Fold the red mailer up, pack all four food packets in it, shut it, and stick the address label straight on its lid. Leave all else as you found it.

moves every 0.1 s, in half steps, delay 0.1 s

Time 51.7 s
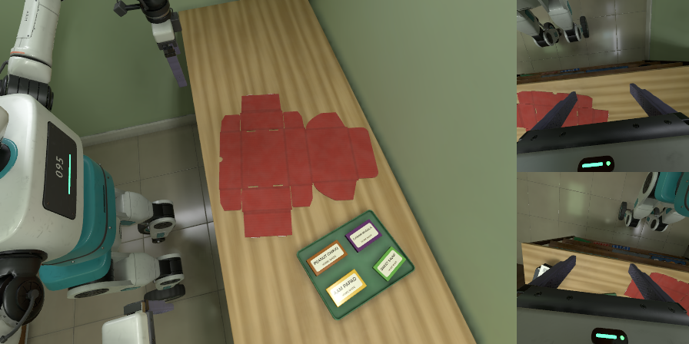C565 R457637230500600500474500597128e400590185 L433657414500600500474500597128e362601437

hold
B503500506
B511500521
B520501539
R505502505 L502502504 B527501552
L500502504 B529501556
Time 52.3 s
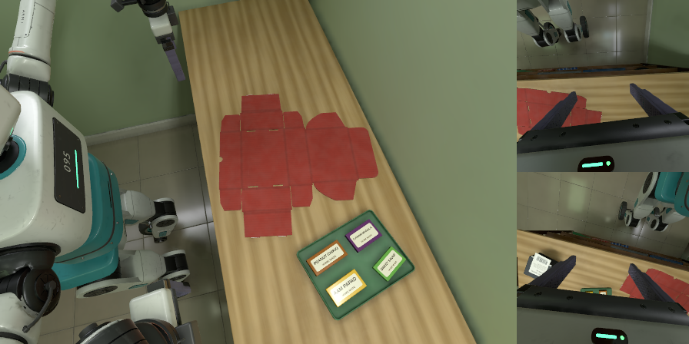C565 R471637243500600500464500593128e419590193 L428657423500600500464500593128e356601440

B527501550
B520501537
B509501518
R498498496
R496498494 L498498496
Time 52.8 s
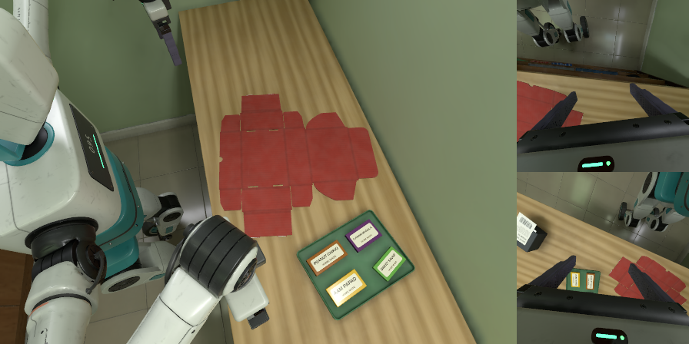C565 R486637260500600499454500589128e440589204 L422657434500600500454500589128e348601442

hold
hold
hold
hold
hold
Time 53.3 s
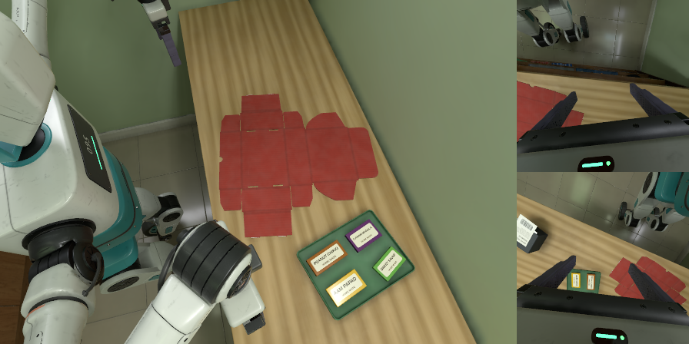C565 R485637259500600500454500589128e439590204 L422657434500600500454500589128e349601442

hold
R500502500 L500504500
R500514500e500514500 L500514500e500514500
R500528500e500530500 L500528500e500530500
R500536500e500536500 L500534500e500536500
R500528500e500528500 L500528500e500530500
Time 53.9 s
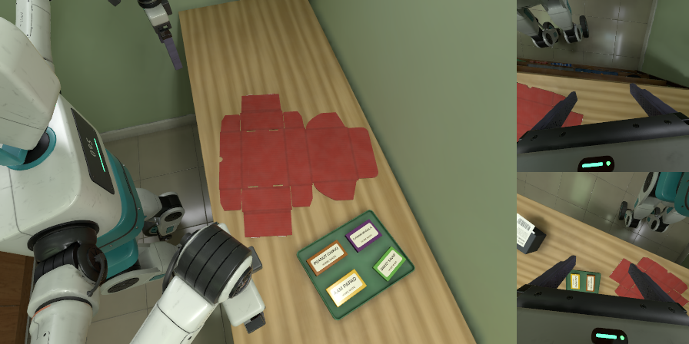C565 R485642259500600500454500589128e439595203 L422662434500600500454500589128e349606442

R500514500e500514502 L500514500
hold
hold
hold
hold
E507499
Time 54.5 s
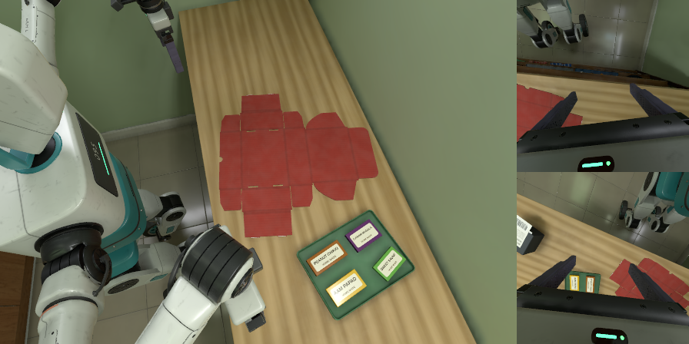C565 R485644259500600500454500589128e439597204 L422664434500600500454500589128e349608442

E529494
E558487
E580482
E583482
E563486
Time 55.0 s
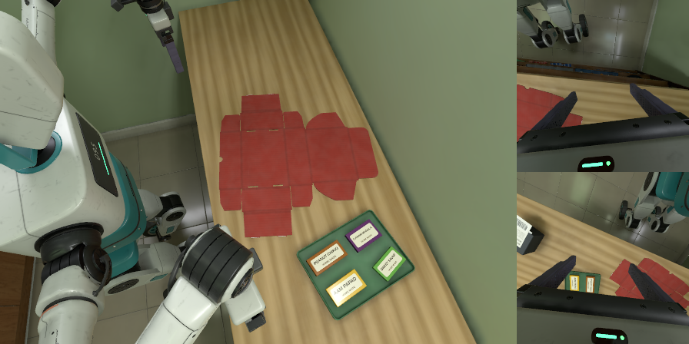C565 R485644259500600500454500589128e439597204 L422664434500600500454500589128e349608442

hold
hold
hold
hold
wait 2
R499502506502500501460 L502500501498498499460
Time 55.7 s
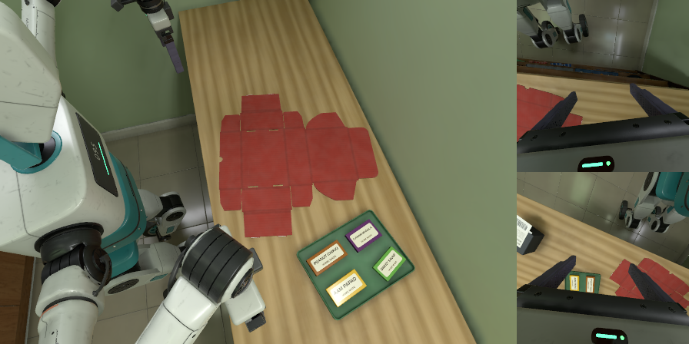C565 R485644259500600500454500589128e439597204 L422664434500600500454500589128e349608442

R500518538519500503460 L510500498494484499460
R502532578537500508460 L520498497487468500460
R500538611552502514460 L531496494478452500460
R499532631563508518460 L540496494473440499460e519496499
R499516635568518520462 L543494496470436500460e521498500
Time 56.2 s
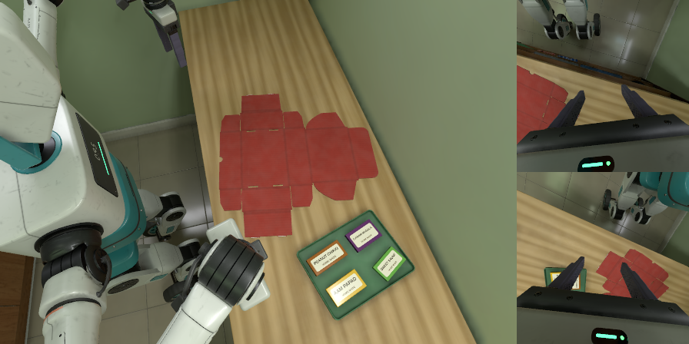C565 R485651278493595529456471585078e445606201 L428664433502599488431511572088e352608442

R501500627568526525500 L545492497467436503460e521500500
R505486611563530531500 L546492499466434505477
R512476597558534535500 L544492503467434507500
R519470580555538538500 L545490505466436509500
R525470563552540543500 L546488506463438510500
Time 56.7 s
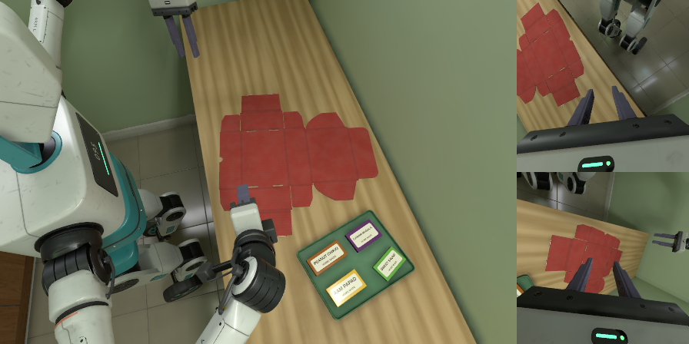C565 R487649308488561579491420560050e448623198 L440661433513592462403519513044e359609442

R534470547547540548500 L546490511462440512500
R540472535542540549500 L543490513464442513500e520508501
R544476523538538552500 L536492512468450513500e514504499
R545482513539536555500 L526494511475462509500
R548490503535536557500 L514498507486480504500
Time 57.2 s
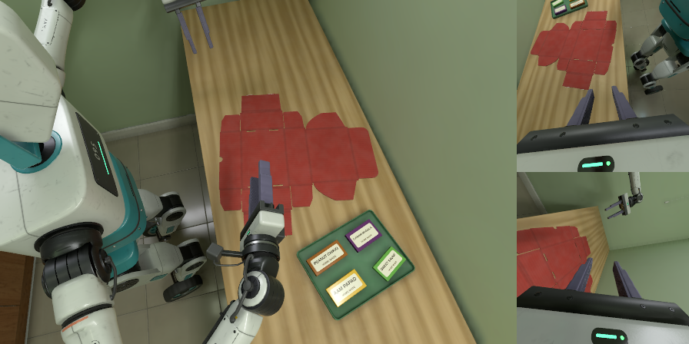C565 R497641319503521598546413517050e447639196 L451659435527579444409503459044e364612442

R547494497534532559500 L505498503
R545502492534530559500
R547508489532528560500
R543514487533524562500
R540520485534520563500
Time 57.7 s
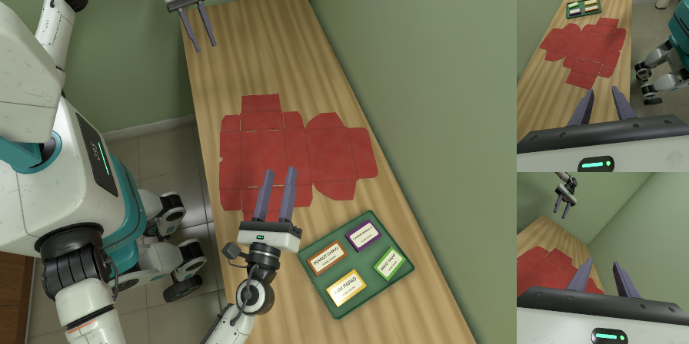C565 R510641317527497596585453475050e443652195 L452658436529577443411500454044e364612442

R535526485534518563500
R532528487533514565500
R526530493533510565500
R522532498536506564500
R514534507537502563500
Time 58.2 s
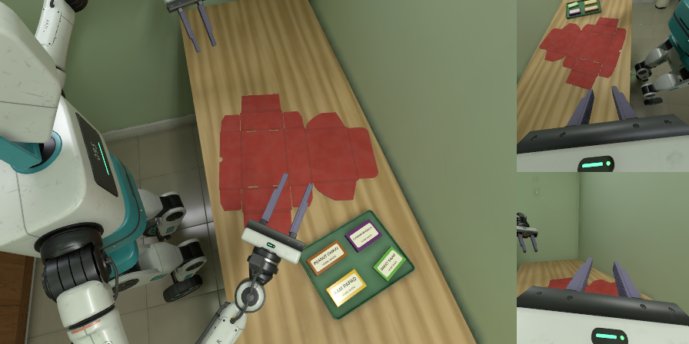C565 R518649314544488589589521459050e440663197 L452658436530577443411500454044e364612442

R509534518537498563500
R497532535537490563500
R487530554535480562500
R471524580528468553500
R454518600519456542500
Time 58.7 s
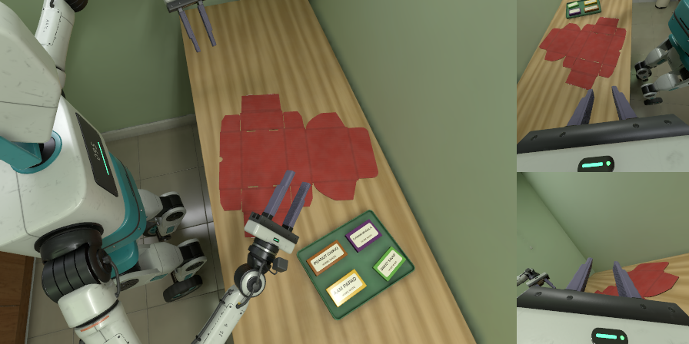C565 R518658324543484589561577484050e446672205 L452658436529577443411500454044e364612442

R444514602506452523500
R440514593494452506500
R438518583486452493500
R437526573477450474500
R444536554469448461500
